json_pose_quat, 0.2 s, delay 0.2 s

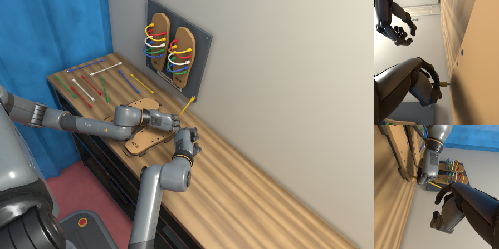R 580 -141 137, 87 -2 -49, 19 93 30, 8, tips 17 29 107, 25 64 109, 6 44 75, -13 40 67. L 624 9 56, 86 8 -50, -26 92 -30, 0, tips 19 -37 108, 24 -51 109, 6 -45 63, -14 -43 56. Base. Camera 166 -424 779, 51 42 -75, 75 -65 15
{"right": {"position": [0.580, -0.141, 0.137], "rotation": [0.497, 0.161, 0.849, 0.082], "gripper": 0.008, "thumb": [0.017, 0.029, 0.107], "index": [0.025, 0.064, 0.109], "middle": [0.006, 0.044, 0.075], "ring": [-0.013, 0.040, 0.067]}, "left": {"position": [0.624, 0.009, 0.056], "rotation": [0.495, -0.193, 0.845, -0.066], "gripper": 0.000, "thumb": [0.019, -0.037, 0.108], "index": [0.024, -0.051, 0.109], "middle": [0.006, -0.045, 0.063], "ring": [-0.014, -0.043, 0.056]}, "base": [0.000, 0.000, 0.000]}

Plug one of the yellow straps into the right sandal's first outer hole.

{"right": {"middle": [0.006, 0.043, 0.075], "ring": [-0.013, 0.040, 0.066]}, "left": {"position": [0.623, 0.010, 0.049], "thumb": [0.020, -0.052, 0.100], "index": [0.023, -0.037, 0.099]}}
